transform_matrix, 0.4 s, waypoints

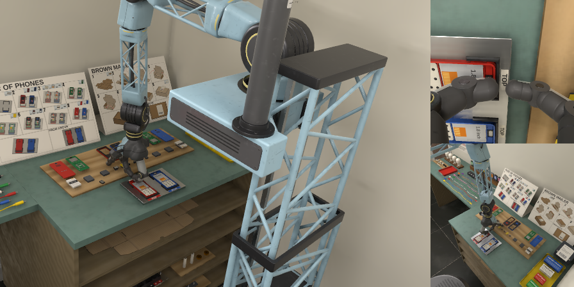R 599 -11 23, -3 0 -100, 100 -5 -3, 7, tips 0 -16 158, 30 124 157, 0 14 160, -30 124 157. Camera -554 894 1022, 57 -67 -49, -70 -70 13
matrix: 0.045 0.999 -0.031 0.599 0.999 -0.045 -0.003 -0.011 -0.005 -0.031 -1.000 0.023; gripper: 0.007; thumb: 0.000 -0.016 0.158; index: 0.030 0.124 0.157; middle: 0.000 0.014 0.160; ring: -0.030 0.124 0.157

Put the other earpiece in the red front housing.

matrix: 0.044 0.999 -0.030 0.599 0.999 -0.044 -0.003 -0.010 -0.005 -0.029 -1.000 0.027; gripper: 0.009; thumb: 0.000 -0.019 0.160; index: 0.030 0.124 0.158; middle: 0.000 0.013 0.160; ring: -0.030 0.125 0.157
